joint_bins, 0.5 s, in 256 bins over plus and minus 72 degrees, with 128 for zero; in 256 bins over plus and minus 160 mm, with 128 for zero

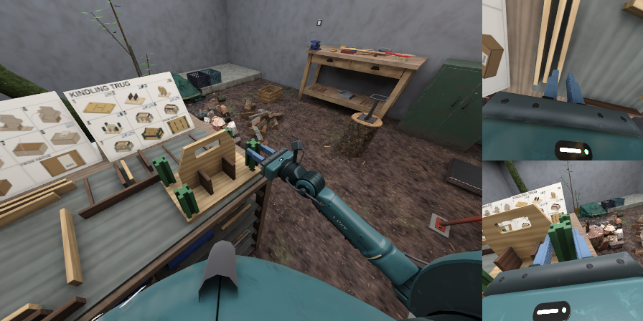R joints 12 31 -27 112 -139 16 -5, 536 -98 140, 80 60 0, 60 -80 0, 37. L joints 68 74 -57 47 -102 94 -78, 403 681 111, 0 -1 -100, -76 -65 0, 17. Torso joints 416. Base. Head -6 43. Camera 112 -8 489, 73 -7 -68, -10 -100 0

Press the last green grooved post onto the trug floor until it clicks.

127 129 127 126 129 124 127 64 123 124 127 124 129 121 127 39 128 128 128 128 128 128
